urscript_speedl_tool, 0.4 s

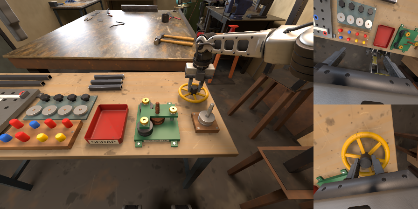R 179 373 467, 0 100 0, 100 0 -10, 35. L -336 78 274, 0 100 0, 100 0 0, 110. Base. Head 0 46. Camera 1232, 0 72 70, 100 0 0

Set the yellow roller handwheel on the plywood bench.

speedl(in_tool([-0.001, 0.002, 0.068, 0.00, 0.00, 0.00]), a=5) # right
rq_move(139) # right
speedl(in_tool([0.000, 0.000, 0.000, 0.00, 0.00, 0.00]), a=5) # left
rq_move(0) # left
set_base([0.000, 0.000, 0.000])
set_head([0.00, 0.00])
